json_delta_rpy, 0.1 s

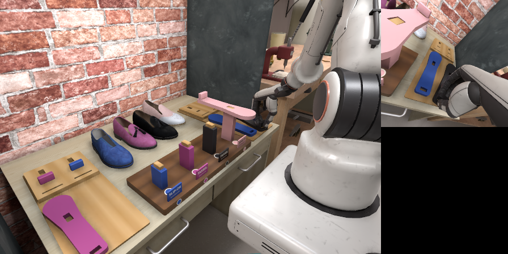R 391 -401 42, -2 -4 -100, 97 -25 -1, 9, tips 22 52 176, 33 83 177, 9 81 177, -14 58 82, -31 59 74. Base. Camera 28 453 495, 60 -64 -48, -73 -68 0

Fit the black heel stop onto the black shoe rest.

{"arm": {"position": {"x": -0.4, "y": 0.4, "z": -3.8}, "rotation": {"roll": 0.5, "pitch": -0.2, "yaw": 0.2}, "grip": 0.00, "thumb": {"thumb_x": -0.3, "thumb_y": 1.3, "thumb_z": -0.7}}}
